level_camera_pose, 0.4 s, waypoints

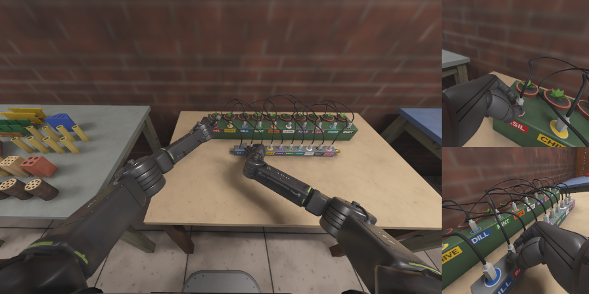R 148 556 519, -31 56 76, 91 -7 42, 0, tips 15 32 103, 14 51 105, 6 38 52, -8 36 47, -18 35 43. L -31 512 640, 55 63 54, 65 7 -75, 1, tips 15 -31 103, 13 -50 106, 6 -38 52, -9 -36 47, -19 -35 43. Base. Camera 1410, 0 73 68, 100 0 0
R537639380469556576591493542000t500500500i500500500m500500500r500500500l500500500 L492628410555563554565507425001t500500500i500500500m500500500r500500500l500500500 B500500500

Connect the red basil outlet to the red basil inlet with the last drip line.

R537638380469557576591493542000t498511496i502484494 L492627410555564554565507425000t497488496i503519493r500499499l501501500
